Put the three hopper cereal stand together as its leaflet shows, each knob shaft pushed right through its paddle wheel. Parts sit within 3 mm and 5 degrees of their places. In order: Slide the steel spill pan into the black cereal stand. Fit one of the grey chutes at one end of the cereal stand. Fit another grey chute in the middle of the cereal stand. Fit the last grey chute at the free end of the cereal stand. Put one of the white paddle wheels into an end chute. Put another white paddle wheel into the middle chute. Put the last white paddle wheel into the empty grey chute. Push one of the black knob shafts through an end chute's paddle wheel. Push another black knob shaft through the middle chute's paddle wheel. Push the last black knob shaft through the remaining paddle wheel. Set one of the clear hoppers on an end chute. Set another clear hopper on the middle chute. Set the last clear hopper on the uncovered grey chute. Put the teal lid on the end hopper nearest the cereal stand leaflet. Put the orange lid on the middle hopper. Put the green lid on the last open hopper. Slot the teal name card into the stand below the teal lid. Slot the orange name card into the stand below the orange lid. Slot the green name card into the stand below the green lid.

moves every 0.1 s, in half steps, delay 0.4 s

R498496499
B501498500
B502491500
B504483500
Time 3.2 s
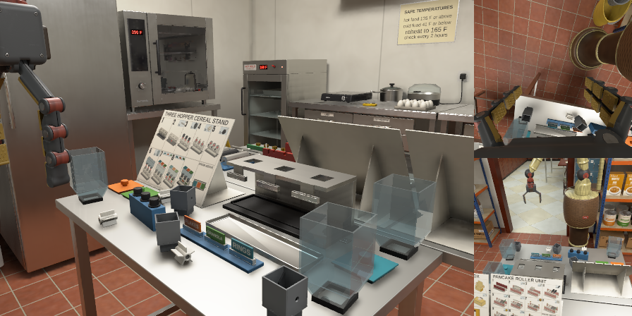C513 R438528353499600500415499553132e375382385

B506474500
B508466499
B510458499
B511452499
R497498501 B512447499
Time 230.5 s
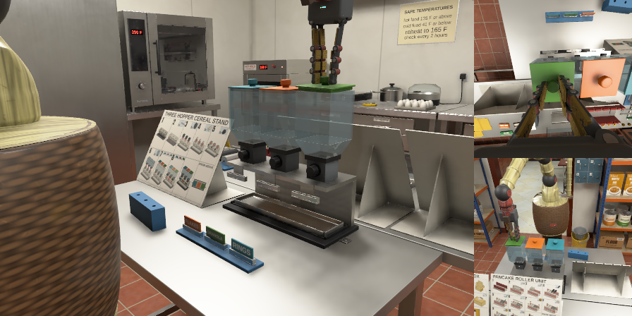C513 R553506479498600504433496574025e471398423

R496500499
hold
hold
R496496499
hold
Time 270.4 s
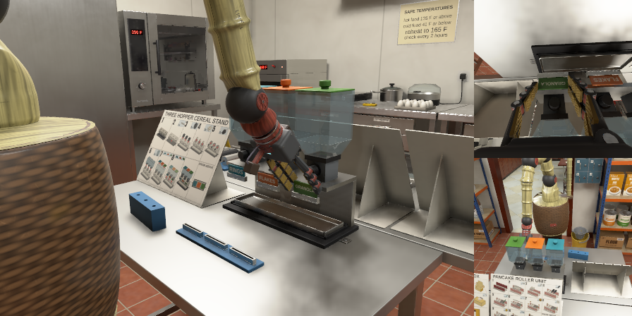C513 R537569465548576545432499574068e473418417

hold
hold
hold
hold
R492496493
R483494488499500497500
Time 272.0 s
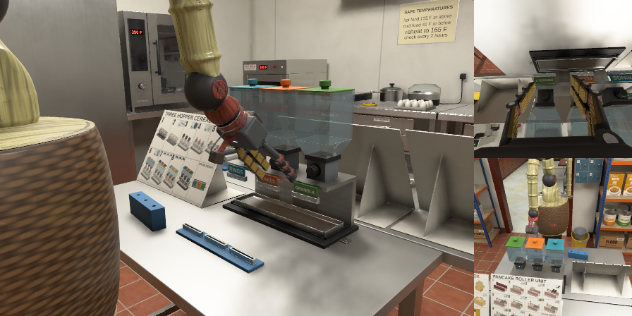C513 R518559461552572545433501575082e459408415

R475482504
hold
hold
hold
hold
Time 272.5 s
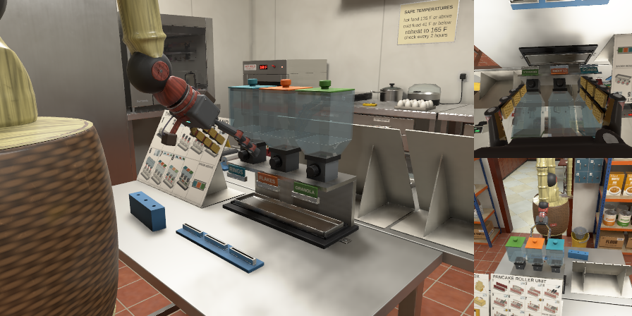C513 R498546463557566550433501574122e443398414

hold
hold
hold
hold
hold
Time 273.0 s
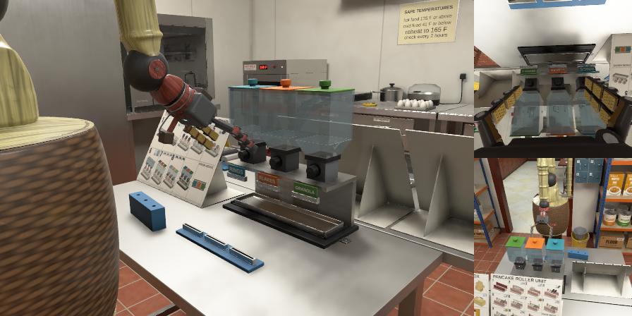C513 R497546463556566550433501574132e442398414

hold
hold
hold
hold
hold
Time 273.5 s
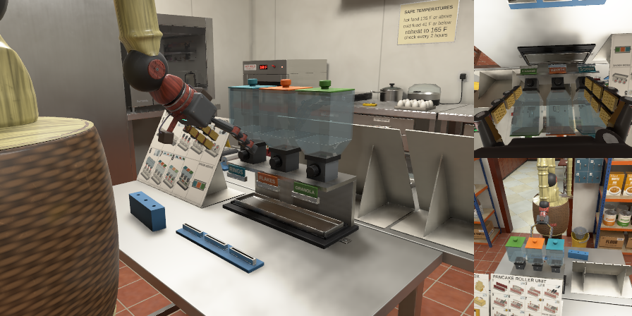C513 R497545463556565551433501574132e442398414

hold
hold
hold
hold
hold
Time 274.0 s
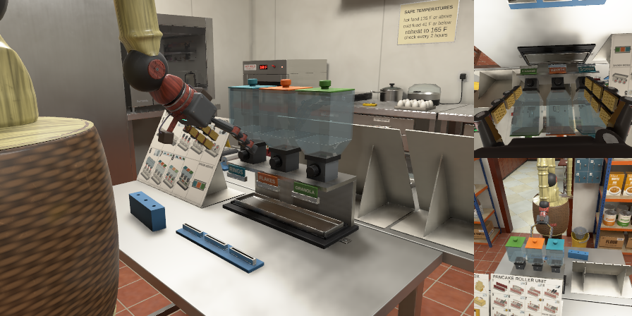C513 R497545463556565551433501574132e442398414

done
